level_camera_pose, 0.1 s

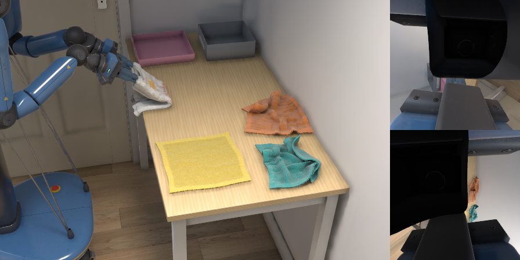R -227 949 1598, 78 56 27, 53 -83 19, 2. L -252 949 1691, 82 56 7, -56 83 -5, 3. Base. Camera 1093, 0 60 80, 100 0 0
R443737649578556527553417519002 L437737673582556507444583495003 B500500500

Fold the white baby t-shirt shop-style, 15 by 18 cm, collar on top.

R443735649576559526556419520005 L437735673580560507441580494005
